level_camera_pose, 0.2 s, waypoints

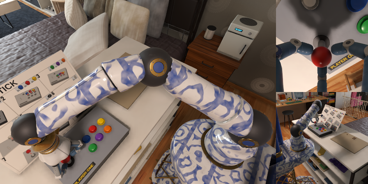R -242 600 159, 0 100 0, 93 0 -37, 35, tips 0 -25 133, 22 13 132, -22 13 132. Base. Camera 1505, 2 79 62, 100 -3 0
R439650290500600500593500463035t500500500i500500500m500500500 B500500500

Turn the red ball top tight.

R439650290500600500596500473028t500501500i496498500m504498500
